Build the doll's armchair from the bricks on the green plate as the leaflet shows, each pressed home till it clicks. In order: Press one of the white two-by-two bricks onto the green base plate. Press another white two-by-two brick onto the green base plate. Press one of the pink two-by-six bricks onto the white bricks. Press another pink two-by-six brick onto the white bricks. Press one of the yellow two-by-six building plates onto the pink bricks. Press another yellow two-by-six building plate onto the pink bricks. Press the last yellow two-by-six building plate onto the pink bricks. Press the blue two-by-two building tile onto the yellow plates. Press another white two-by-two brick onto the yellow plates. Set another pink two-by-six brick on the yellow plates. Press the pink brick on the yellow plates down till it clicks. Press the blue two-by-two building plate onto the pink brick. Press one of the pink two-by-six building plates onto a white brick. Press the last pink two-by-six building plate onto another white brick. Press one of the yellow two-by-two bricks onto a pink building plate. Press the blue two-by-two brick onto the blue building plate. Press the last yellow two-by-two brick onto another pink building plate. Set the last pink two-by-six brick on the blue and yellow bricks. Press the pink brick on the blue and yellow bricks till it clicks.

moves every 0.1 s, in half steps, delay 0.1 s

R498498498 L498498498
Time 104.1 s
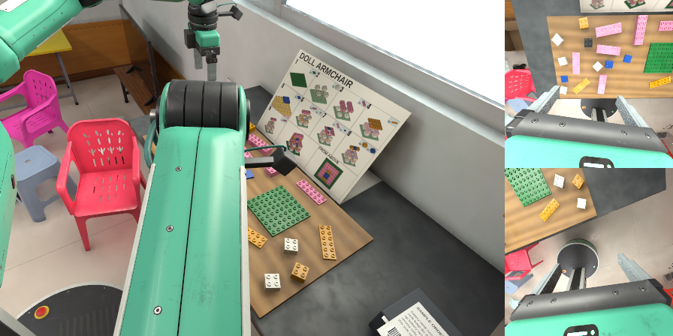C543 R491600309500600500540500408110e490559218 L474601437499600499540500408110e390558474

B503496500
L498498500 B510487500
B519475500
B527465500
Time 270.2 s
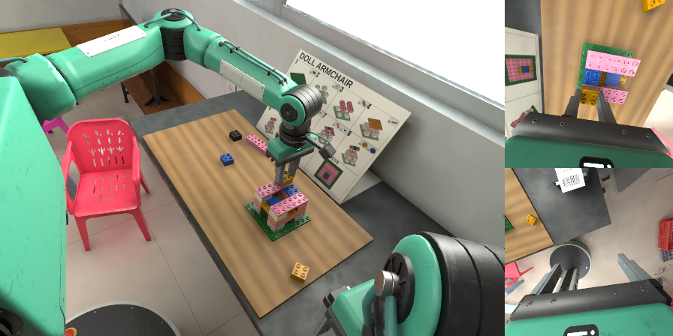C543 R533600267500600500540500408110e510568181 L530640385500600500417500444031e456574440

L492500505500500500500
L492500503
L494500498
L498500498
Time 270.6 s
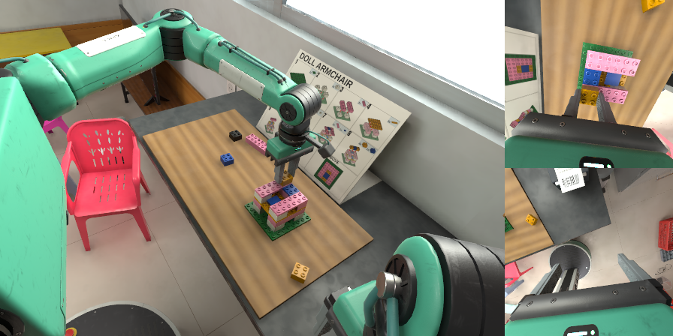C543 R534600267500600500540500408110e510568181 L530640385501600500417500444031e455575440

L500502500
L500510500
L498518500
L498522500
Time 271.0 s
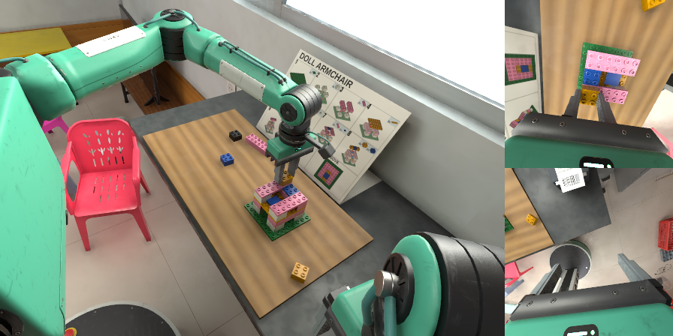C543 R533600267500600500540500408110e510568181 L530640385500600500417500444031e456575440

L498522500
hold
hold
hold
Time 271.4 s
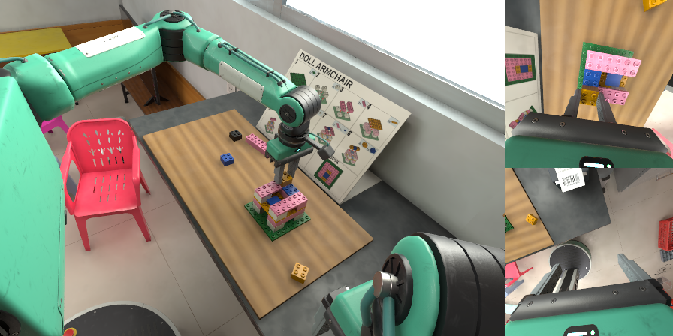C543 R533600267500600500540500408110e510568181 L530641385500600500417501444031e456575440

L498512500
L498502500500502500510
L498500500500502500509
L498500500500500500500
hold
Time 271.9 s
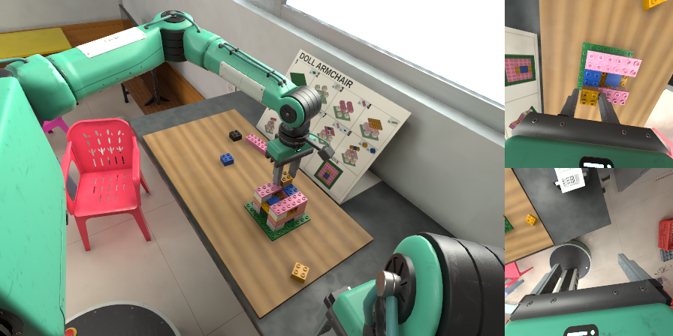C543 R534600267500600500540500408110e510568181 L530641385500600500417500445040e456576440

L496492500
L496474500
L492454505500500500508e496476500
L478452522500502500500e477476516
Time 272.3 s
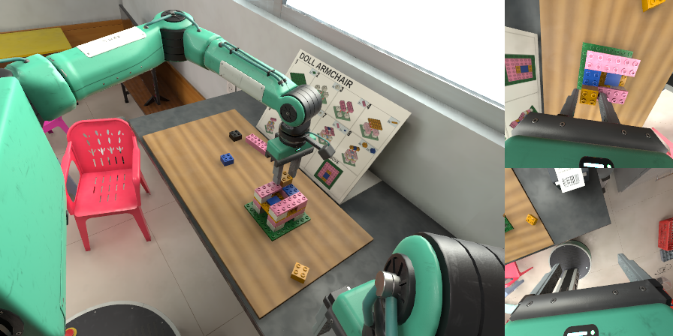C543 R533600267500600500540500408110e510568181 L530639385500600500417500444040e456575440

L455464540e454484534
L436494557500502500500e439500545
L425524568500502500500e426514552
L423542572498504500500e418524553
